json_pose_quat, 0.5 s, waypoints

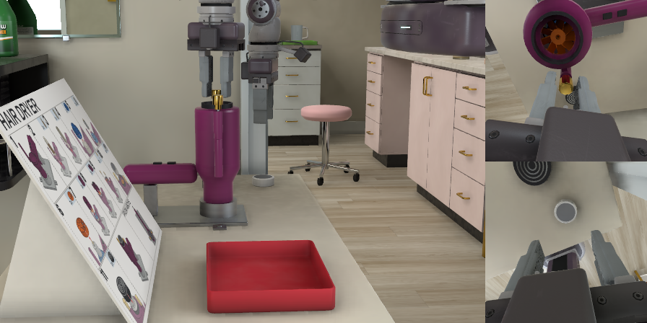R 356 -268 152, 0 0 -100, -26 -97 0, 62. L 462 -67 228, 1 0 -100, 93 -36 1, 26. Base. Camera 499 1253 361, -6 -98 -20, -100 7 0
{"right": {"position": [0.356, -0.268, 0.152], "rotation": [0.001, -0.991, 0.132, -0.001], "gripper": 0.062}, "left": {"position": [0.462, -0.067, 0.228], "rotation": [0.004, 0.826, 0.564, 0.003], "gripper": 0.026}, "base": [0.000, 0.000, 0.000]}

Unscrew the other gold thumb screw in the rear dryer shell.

{"right": {"rotation": [0.001, -0.991, 0.132, 0.000]}, "left": {"rotation": [0.004, 0.999, 0.045, 0.001]}}
